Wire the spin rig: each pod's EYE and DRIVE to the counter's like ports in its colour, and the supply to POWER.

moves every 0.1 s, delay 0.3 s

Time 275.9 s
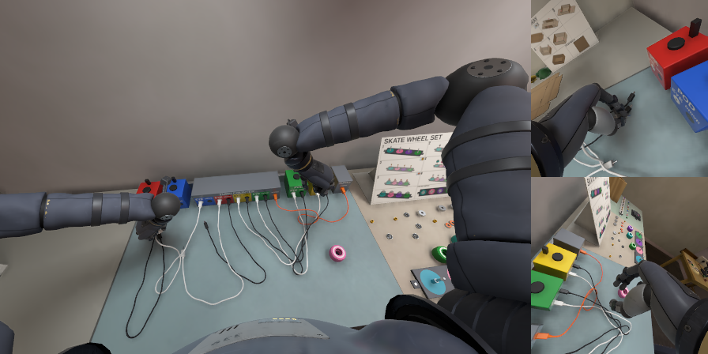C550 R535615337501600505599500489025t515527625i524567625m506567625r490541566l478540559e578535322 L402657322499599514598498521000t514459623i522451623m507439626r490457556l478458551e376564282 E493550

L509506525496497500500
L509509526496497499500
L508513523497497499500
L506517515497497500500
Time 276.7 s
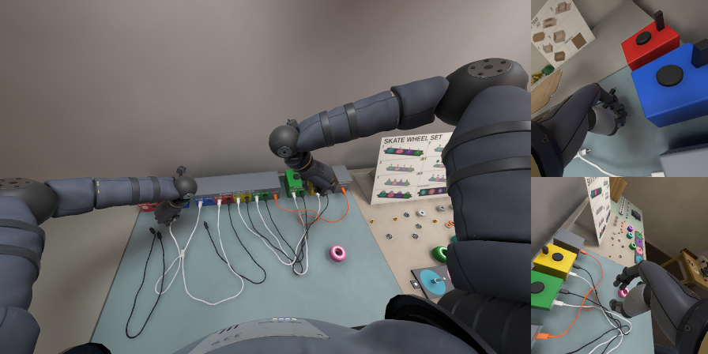C550 R535615337501600505599500489025t515527625i524567625m506567625r490541566l478540559e578535322 L407665337498600506596500529000t514459623i522451623m507439626r490457556l478458551e388570294 E493550

hold
Lt506487495m499514494
hold
Lt508487496
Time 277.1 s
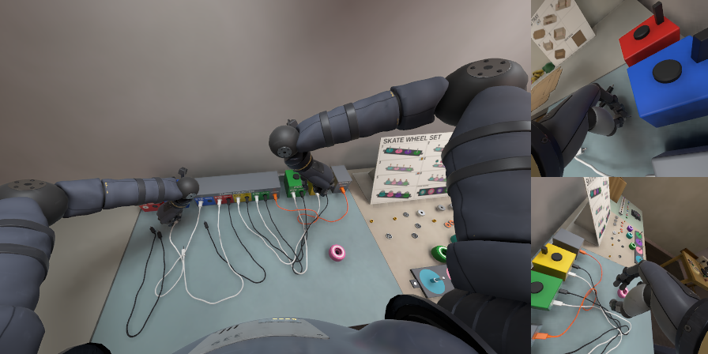C550 R535615337501600506599500489025t515527625i524567625m506567625r490541566l478540559e578535323 L407667339498600506595500531000t509459622i522452623m507437627r490457556l478458551e390573296 E493550

hold
Lt504493498i500501500m500507497
Lt499500500i500499500m500501500
Lt500501500i500498500m500498500
Lt500502500i500496501m500497500
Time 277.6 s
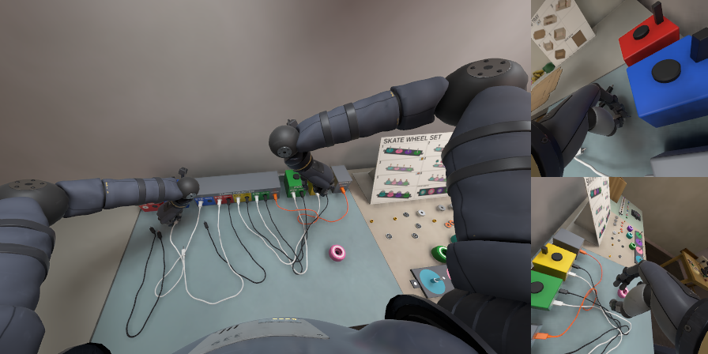C550 R535615337501600505599500489025t515527625i524567625m506567625r490541566l478540559e578535322 L407667338498600506595500531000t508459622i522452623m506437627r490457556l478458551e390573296 E493550

Lt501503500i500495501m500496500
Lt503509500i501487501m500494499r500501502l500501501
Lt505510501i502482502r500500504l501503503
Lt505508501i502480502m500498498r500501504l500502505
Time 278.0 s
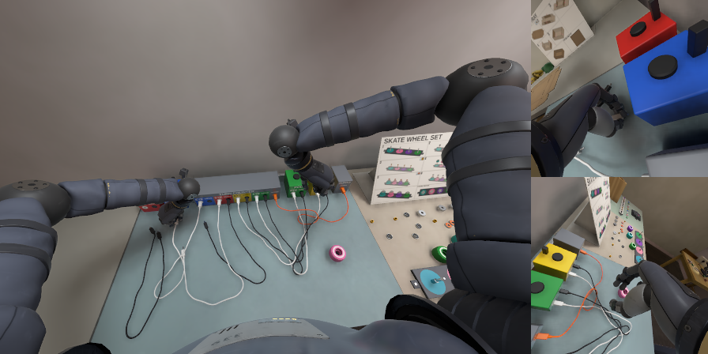C550 R535615337501600505599500489025t515527625i524567625m506567625r490541566l478540559e578535322 L407669338498600505595500530004t507462623i522451623m506435627r490457556l478458551e391573295 E493550

Lt504504501i501483502r500503504
Lt503502501i501492502m500502499r500503504l500500502
Li500502501m500503500r500501504l501500502
Li500506500r500499503
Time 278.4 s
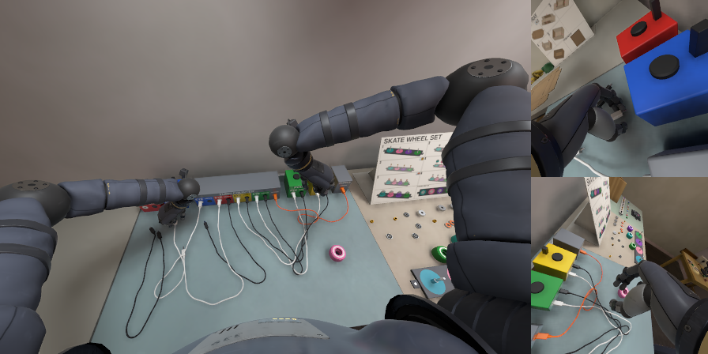C550 R535615337501600505599500489025t515527625i524567625m506567625r490541566l478540559e578535322 L407669338498600505595500530026t512472624i524432624m506430626r490458560l478461555e391574296 E493550

L500496498r500500502
L501492495i500503500r500500502l500500502
L501488492500502500500
L501485490500506500500l500500502
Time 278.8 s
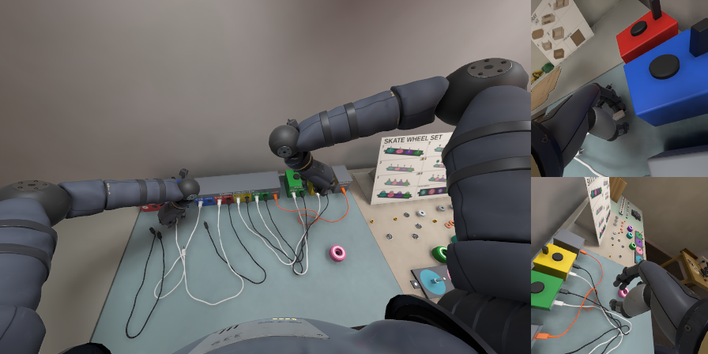C550 R535615337501600505599500489025t515527625i524567625m506567625r490541566l478540559e578535322 L407669338498600505595500530026t514473624i524431625m506433625r490459564l479461557e391574296 E493550

L501485491500507500500
L501489494500505500500
L501494496
hold
